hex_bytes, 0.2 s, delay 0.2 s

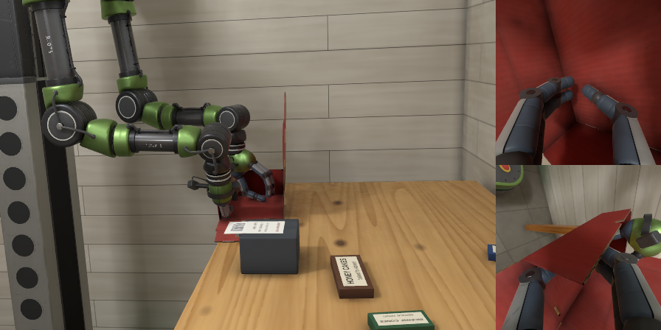R -63 371 1386, 12 56 82, 9 -83 55, 13, tips 0 -16 146, 12 15 147, -12 14 146. L 33 382 1493, 57 76 -30, -67 65 36, 12, tips 0 14 145, 12 -15 146, -12 -14 146. Base. Camera 1187, -1 19 98, 100 4 0

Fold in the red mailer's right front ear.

74C7B277C7F05C49E2E48800800800800800800800800800800800800800800800B82800800800800800800800800800800800800
